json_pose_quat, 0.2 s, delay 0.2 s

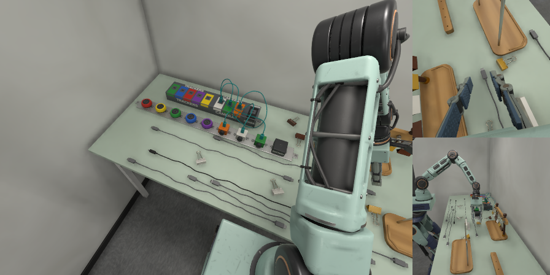R 469 -290 114, -7 -56 -83, -99 12 0, 44. Base. Camera -14 163 725, 53 22 -82, 38 -92 0
{"arm": {"position": [0.469, -0.290, 0.114], "rotation": [0.223, 0.633, -0.715, 0.194], "gripper": 0.044}, "base": [0.000, 0.000, 0.000]}

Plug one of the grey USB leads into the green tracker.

{"arm": {"position": [0.461, -0.315, 0.069], "rotation": [0.244, 0.655, -0.674, 0.239]}}
